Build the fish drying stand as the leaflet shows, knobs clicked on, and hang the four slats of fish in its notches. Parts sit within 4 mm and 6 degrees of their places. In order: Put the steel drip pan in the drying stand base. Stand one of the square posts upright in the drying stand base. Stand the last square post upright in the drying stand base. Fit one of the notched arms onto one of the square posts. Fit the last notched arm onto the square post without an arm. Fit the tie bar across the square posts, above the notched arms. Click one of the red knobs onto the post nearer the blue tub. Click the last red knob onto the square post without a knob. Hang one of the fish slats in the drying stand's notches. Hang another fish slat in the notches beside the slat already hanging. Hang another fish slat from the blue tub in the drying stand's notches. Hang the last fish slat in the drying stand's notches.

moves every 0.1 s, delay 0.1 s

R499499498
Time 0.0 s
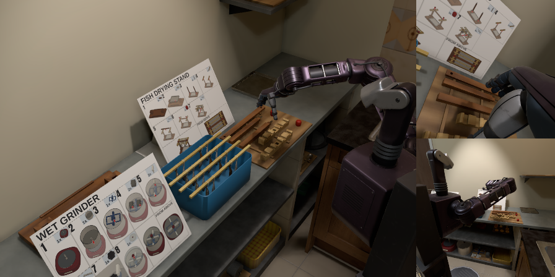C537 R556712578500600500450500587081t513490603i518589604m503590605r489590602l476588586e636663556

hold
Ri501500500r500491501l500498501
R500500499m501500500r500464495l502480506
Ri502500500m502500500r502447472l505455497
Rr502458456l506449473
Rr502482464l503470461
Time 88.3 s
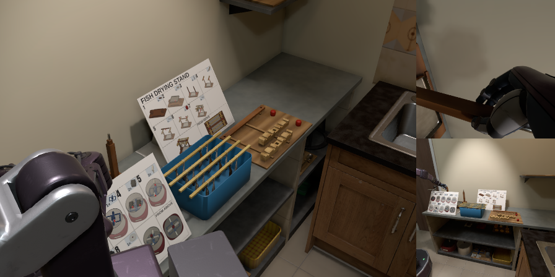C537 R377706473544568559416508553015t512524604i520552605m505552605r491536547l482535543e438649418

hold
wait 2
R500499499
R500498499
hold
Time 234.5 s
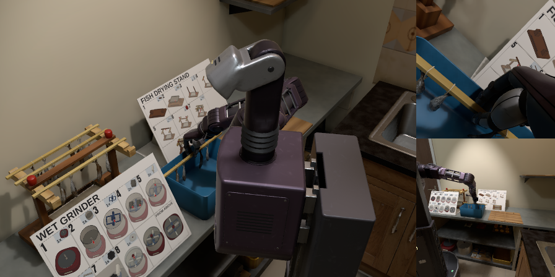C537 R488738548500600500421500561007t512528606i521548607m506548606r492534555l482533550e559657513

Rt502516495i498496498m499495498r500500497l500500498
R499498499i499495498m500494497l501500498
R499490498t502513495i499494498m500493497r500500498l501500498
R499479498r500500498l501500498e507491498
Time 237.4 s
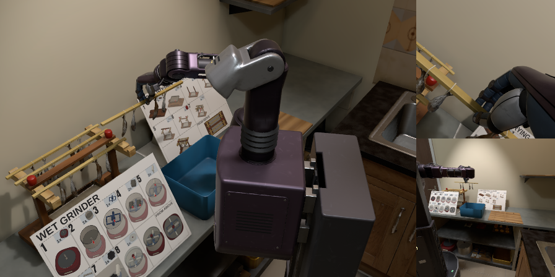C537 R452672530486598510423483561005t513530604i520548606m505548606r492535547l482535542e545644520

R462496456497499495500
R463497456496499496500
R463498456496498496500
R463498456496499496500t500512496i499493497r500501500e447477493
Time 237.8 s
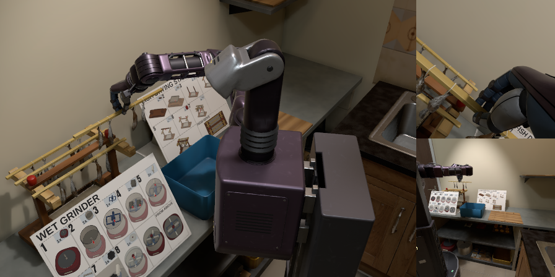C537 R435671511493600505421492560005t513530604i520548606m505548606r492535547l482535542e518638523

R464500455497499495500e447467488
R465500457498499496500e451463483
R469513460497499497500e456471481
R477529469498500498500e464484483
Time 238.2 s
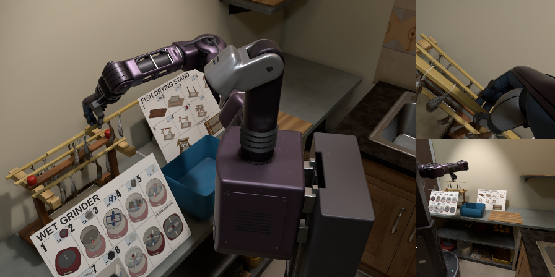C537 R421673493499600501420499560005t512530605i521547605m505548606r492536547l482535542e497625516

R487544480e474501489
R495552488
R500549494
R501539497
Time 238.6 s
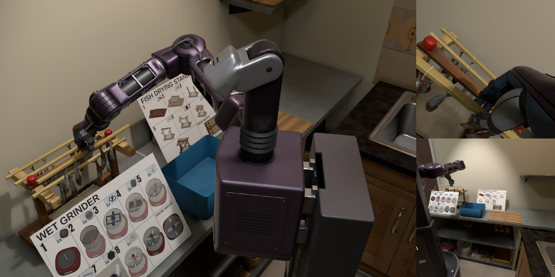C537 R417689488500600500420500560005t512530605i521547605m505548606r492536547l482535542e490626513

R501524498
R501510498
R501502498
hold
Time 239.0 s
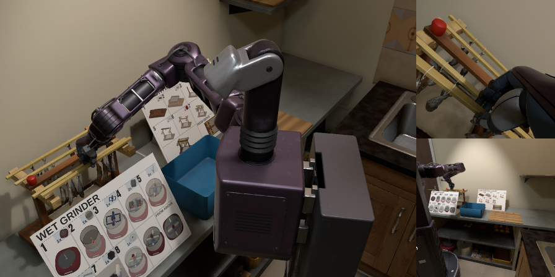C537 R417698487500600500420500560005t512530605i521547605m505548606r492536547l482535542e487631513

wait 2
R501499499
R502499499
R503499499500501500500
hold
Rt502513496
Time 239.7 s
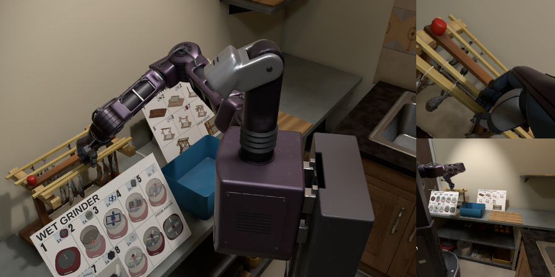C537 R418698487500600500420500560005t512530605i521547605m505548606r492536547l482535542e488631513

hold
hold
R501500498501503500500
R501503498501506500500
